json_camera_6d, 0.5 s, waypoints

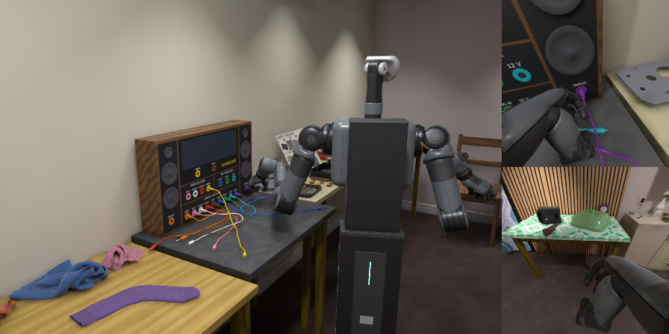R 994 134 1730, 34 71 62, 65 31 -70, 10, tips 17 28 107, 26 65 109, 6 44 75, -13 40 67. L 52 130 2128, 30 77 56, 88 -1 -47, 10, tips 17 -28 107, 26 -64 109, 6 -43 75, -13 -40 67. Base. Camera 702, -1 -97 -25
{"right": {"position": [0.994, 0.134, 1.730], "rotation": [0.683, -0.639, 0.355, 0.648, 0.305, -0.698], "gripper": 0.010, "thumb": [0.017, 0.028, 0.107], "index": [0.026, 0.065, 0.109], "middle": [0.006, 0.044, 0.075], "ring": [-0.013, 0.040, 0.067]}, "left": {"position": [0.052, 0.130, 2.128], "rotation": [0.355, -0.635, 0.686, 0.885, -0.010, -0.466], "gripper": 0.010, "thumb": [0.017, -0.028, 0.107], "index": [0.026, -0.064, 0.109], "middle": [0.006, -0.043, 0.075], "ring": [-0.013, -0.040, 0.067]}, "base": [0.000, 0.000, 0.000]}

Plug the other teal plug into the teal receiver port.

{"right": {"position": [0.994, 0.134, 1.730], "rotation": [0.683, -0.639, 0.355, 0.648, 0.305, -0.698], "gripper": 0.010, "thumb": [0.018, 0.027, 0.108], "index": [0.026, 0.065, 0.109], "middle": [0.006, 0.044, 0.075], "ring": [-0.013, 0.040, 0.068]}, "left": {"position": [0.048, 0.135, 2.131], "rotation": [0.380, -0.631, 0.677, 0.873, 0.002, -0.488], "gripper": 0.010, "thumb": [0.017, -0.027, 0.108], "index": [0.026, -0.064, 0.109], "middle": [0.006, -0.044, 0.074], "ring": [-0.013, -0.041, 0.066]}, "base": [0.000, 0.000, 0.000]}
